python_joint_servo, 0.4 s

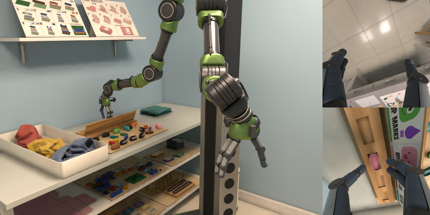R joints 47 14 64 -17 -42 -152, 421 -617 94, 0 1 -100, -41 91 1, 46, tips 0 -32 145, 12 31 147, -12 31 147. L joints 65 32 67 -39 -113 -76, 254 740 271, 0 0 -100, -100 0 0, 126, tips 0 75 145, 12 -74 147, -12 -74 147. Torso joints 815. Base. Camera 732 1392 632, -33 -92 -23, -94 34 -1
right.servo_j([0.825, 0.250, 1.121, -0.296, -0.732, -2.661])
right.gripper.move(0.046)
right.move_thumb(0.000, -0.032, 0.145)
right.move_index(0.012, 0.031, 0.147)
right.move_middle(-0.012, 0.031, 0.147)
left.servo_j([1.134, 0.552, 1.178, -0.685, -1.972, -1.332])
left.gripper.move(0.126)
left.move_thumb(0.000, 0.075, 0.145)
left.move_index(0.012, -0.074, 0.147)
left.move_middle(-0.012, -0.074, 0.147)
torso.move(0.815)
base.move(0.000, 0.000, 0.000)

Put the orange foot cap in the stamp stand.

right.servo_j([0.823, 0.122, 1.433, -0.630, -1.252, -1.955])
right.gripper.move(0.047)
right.move_middle(-0.012, 0.032, 0.147)
